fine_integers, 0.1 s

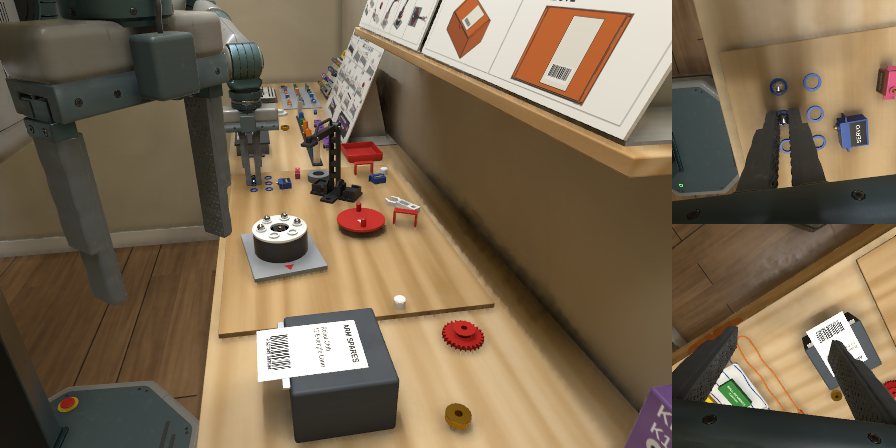R 423 -370 246, 0 0 -100, 59 80 0, 97. L 433 305 24, 0 0 -100, 100 7 0, 10. Camera 522 -689 433, 9 88 -47, 99 -10 0
42301,-37048,24602,9810,29827,22,9706,43345,30544,2399,21416,22970,-8,1042

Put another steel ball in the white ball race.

42295,-37037,24614,9809,29828,23,9706,43357,30317,3227,21426,22968,-43,759
